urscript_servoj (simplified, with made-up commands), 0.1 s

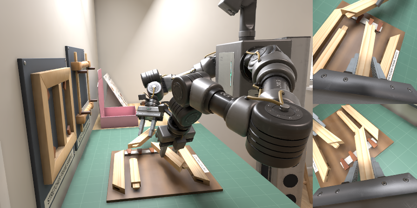R joints 66 18 -69 113 -70 -28 -81, 476 48 68, 23 60 -76, 94 -35 0, 35. L joints 45 66 -41 137 -72 -3 -97, 392 258 71, 20 -54 -82, -93 -36 1, 35. Torso joints 703. Base. Camera 434 1032 388, -1 -98 -19, -100 1 -3
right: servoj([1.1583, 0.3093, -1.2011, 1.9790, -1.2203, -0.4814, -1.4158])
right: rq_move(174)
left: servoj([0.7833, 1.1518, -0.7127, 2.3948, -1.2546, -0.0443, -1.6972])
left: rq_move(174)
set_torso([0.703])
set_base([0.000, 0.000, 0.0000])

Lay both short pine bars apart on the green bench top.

right: servoj([1.1846, 0.4202, -1.2446, 2.0919, -1.2094, -0.5546, -1.2404])
right: rq_move(255)
left: servoj([0.9218, 1.0516, -0.8668, 2.4358, -1.2685, -0.2271, -1.4361])
left: rq_move(255)
set_base([0.000, 0.000, 0.0001])
